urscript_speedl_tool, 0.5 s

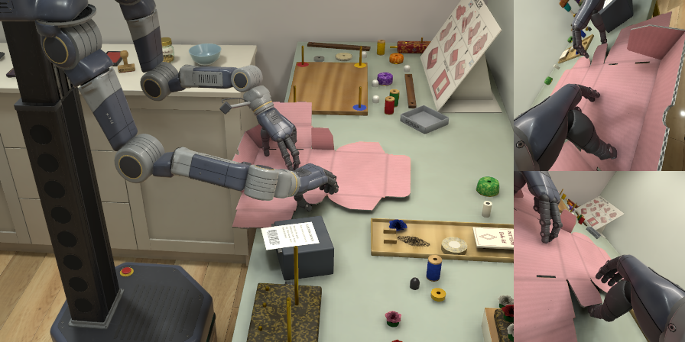R 101 942 1352, 31 91 29, 65 -42 63, 49, tips 11 14 124, 21 78 126, 4 77 126, -12 77 122, -27 80 110. L 18 961 1560, 10 99 -2, -62 8 78, 96, tips 13 10 123, 24 -106 124, 6 -105 125, -10 -40 66, -22 -39 59. Base. Camera 978, -2 54 84, 100 4 0

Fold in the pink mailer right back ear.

speedl(in_tool([0.047, 0.069, -0.034, 0.09, 0.02, -0.08]), a=5) # right
rq_move(228) # right
set_thumb([0.003, 0.042, -0.010]) # right
set_index([-0.001, -0.023, -0.005]) # right
set_middle([0.000, -0.014, -0.002]) # right
set_ring([0.000, 0.000, 0.000]) # right
set_little([0.000, 0.000, 0.000]) # right
speedl(in_tool([-0.001, 0.000, 0.015, -0.12, 0.10, 0.00]), a=5) # left
rq_move(0) # left
set_thumb([-0.002, 0.006, 0.002]) # left
set_index([0.000, 0.000, 0.000]) # left
set_middle([0.000, 0.000, 0.000]) # left
set_ring([0.000, 0.000, 0.000]) # left
set_little([0.000, 0.000, 0.000]) # left
set_base([0.000, 0.000, 0.000])
